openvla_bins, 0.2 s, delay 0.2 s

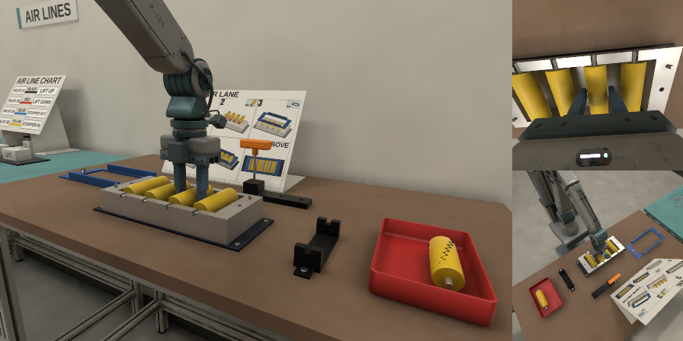R -128 52 588, -3 97 23, 89 13 -45, 40. Base. Camera 239, 2 -97 -24

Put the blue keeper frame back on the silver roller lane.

128 121 126 128 128 128 113 128 128 128
